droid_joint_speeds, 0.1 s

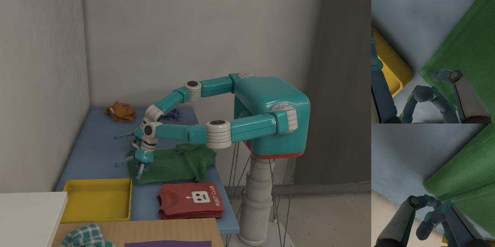R joints 92 9 -85 41 70 -60 -31, 676 -9 42, 51 0 -86, 1 100 1, 0, tips 0 -1 119, -17 0 79, 0 8 122, -98 0 106. L joints 84 41 -82 67 -103 67 -43, 649 219 37, 33 5 -94, -1 -100 -5, 28, tips 0 6 120, 99 0 106, 0 -35 123, 17 0 79. Torso joints 354. Base. Camera 635 1449 786, -14 -91 -38, -99 13 4

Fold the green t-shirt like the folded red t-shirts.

[0.00, -0.02, 0.00, -0.04, 0.01, 0.01, -0.03, 1.00, 0.000, 0.000, 0.000, 0.000, 0.000, 0.000, 0.000, 0.000, 0.000, 0.000, 0.000, 0.000, -0.01, -0.01, 0.00, -0.03, 0.00, -0.01, -0.01, 0.78, 0.000, 0.000, 0.000, 0.000, 0.000, 0.000, 0.000, 0.000, 0.000, 0.000, 0.000, 0.000, 0.000, 0.000, 0.000, 0.00]
